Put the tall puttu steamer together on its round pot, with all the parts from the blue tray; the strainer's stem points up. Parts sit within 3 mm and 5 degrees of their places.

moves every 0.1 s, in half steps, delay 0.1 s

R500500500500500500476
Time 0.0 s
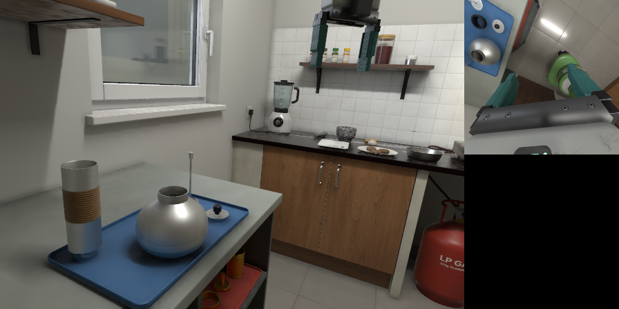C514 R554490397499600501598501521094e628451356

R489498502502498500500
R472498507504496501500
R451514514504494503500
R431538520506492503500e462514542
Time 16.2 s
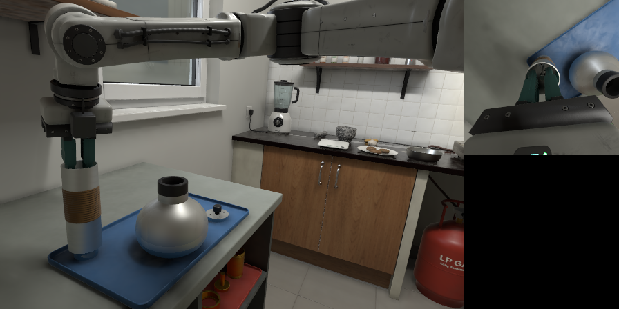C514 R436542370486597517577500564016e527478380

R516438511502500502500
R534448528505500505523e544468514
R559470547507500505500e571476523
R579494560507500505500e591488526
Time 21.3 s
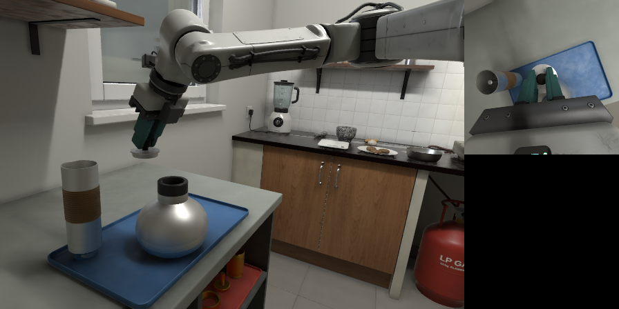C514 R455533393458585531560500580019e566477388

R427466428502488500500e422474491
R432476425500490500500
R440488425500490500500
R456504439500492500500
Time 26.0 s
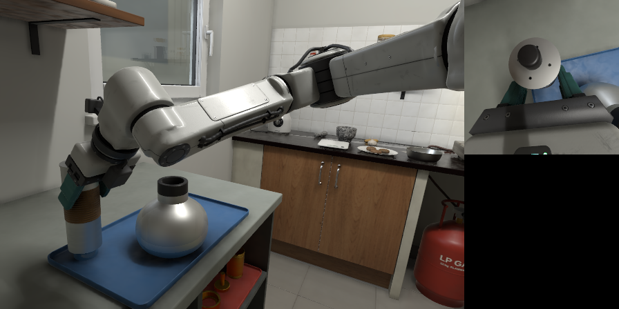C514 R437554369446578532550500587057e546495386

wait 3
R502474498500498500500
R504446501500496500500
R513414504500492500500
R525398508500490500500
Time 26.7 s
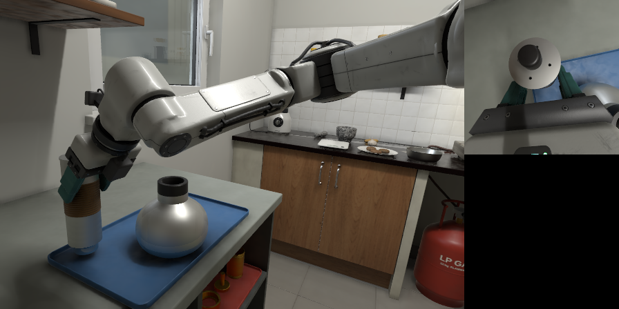C514 R438549369445578531549500587057e547491387

R540392513500488502500
R552398517500488502500
R563408523500488500500
R572416527502488500500
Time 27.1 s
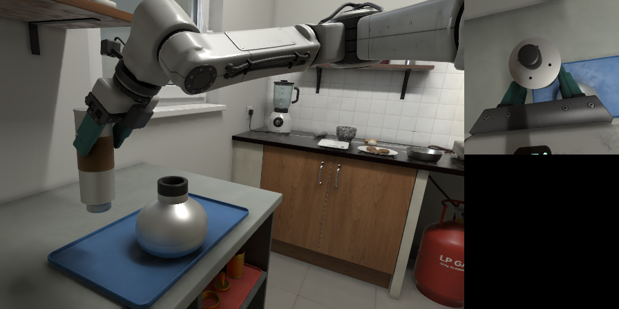C514 R445528372443578526542500591057e559475388

R582426531502488500500
R588438534500488500500
R589460534500488500500
R586484533500490502500
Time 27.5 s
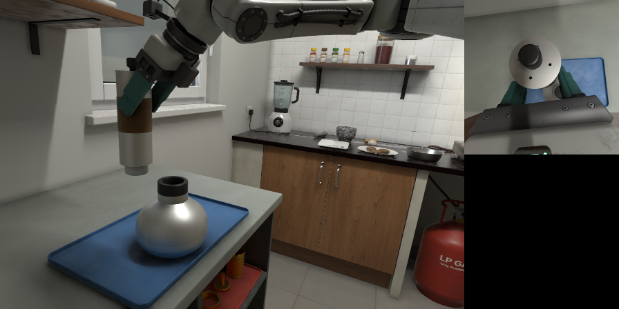C514 R462512378441578521533500594057e581463385

R563512523500492502500e575506479
R534532512500494500500e540518491
R513526504500496500500
hold
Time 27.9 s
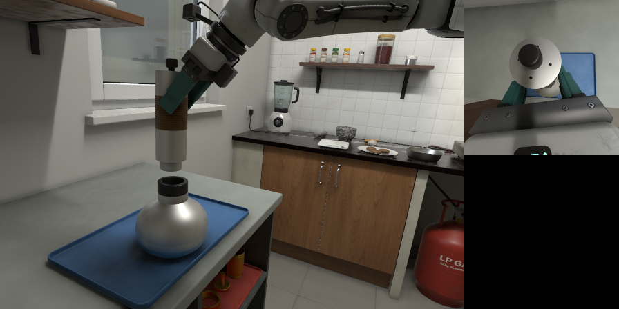C514 R475514382439578517527500596057e597464380

hold
hold
R500506502
R500514502
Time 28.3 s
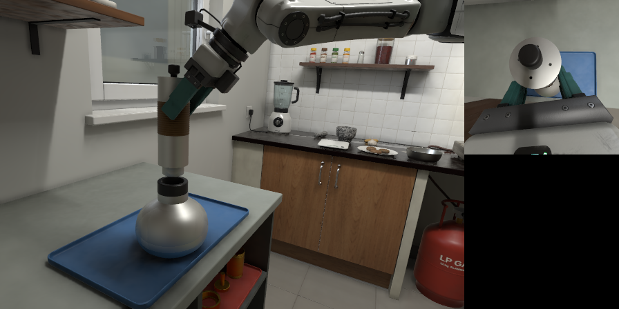C514 R476515383439578516526500596057e597465380

R500518500
R500520500
R500522500
R500522500
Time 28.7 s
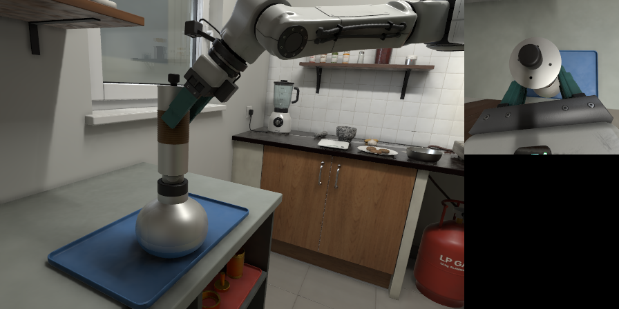C514 R476520383439578516526500596057e597468381

R500520498
R500518498
hold
hold
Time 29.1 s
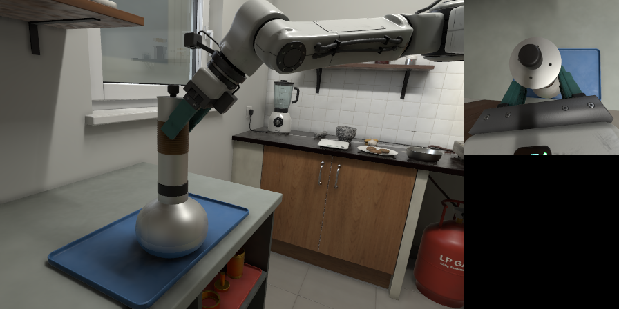C514 R476524383439577516526500596057e597472382

R500502500500500500521
hold
hold
hold
hold
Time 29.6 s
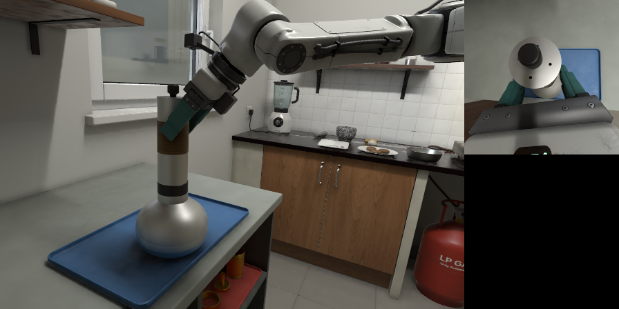C514 R476524383439577516526500596068e597473382

hold
R504498499
R517488497501500496500
R532474491499500494500
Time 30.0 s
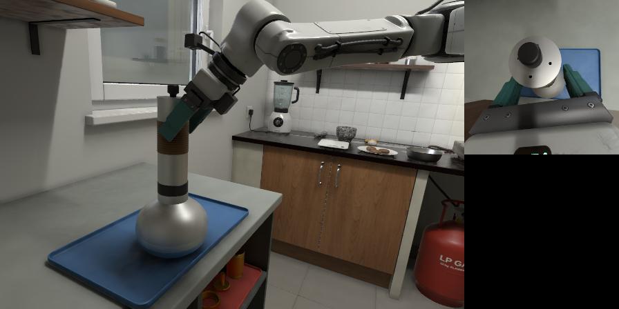C514 R476524383439578516526500596078e597473382

R549462486498500489500
R562458484497500485500
R568458481495500483500
R568462481493500481500e539442462
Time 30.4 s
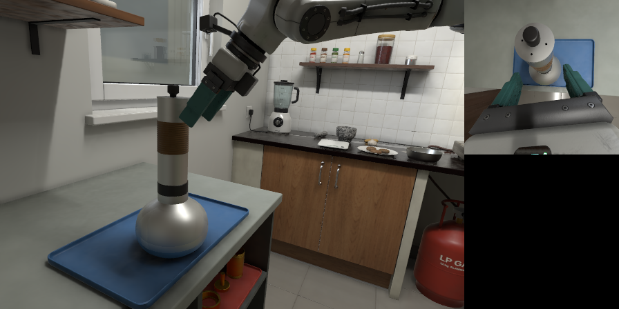C514 R487516380446583515527499596078e603461377

R558468484495500483500e531476475
R545476488497500485500e521488483
R526488492e512492490
hold
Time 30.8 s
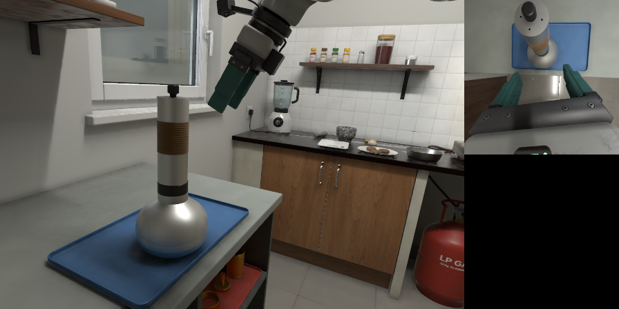C514 R498510377456589513527500596078e610454371

hold
hold
hold
hold
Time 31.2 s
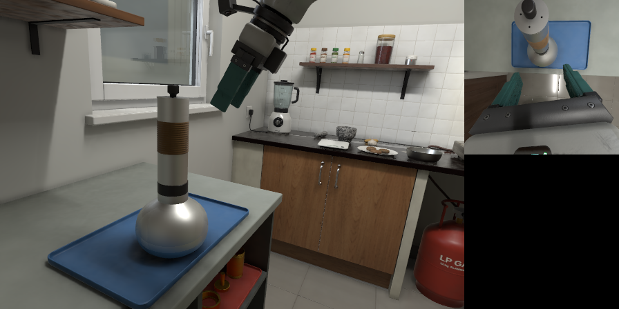C514 R499510377456589512526500596078e611453370

hold
hold
hold
hold
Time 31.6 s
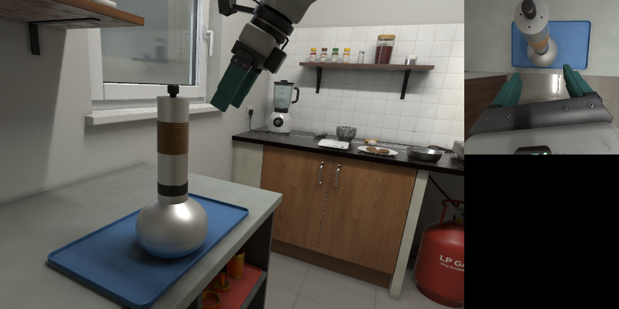C514 R499510377456589512526500596078e611453370

done
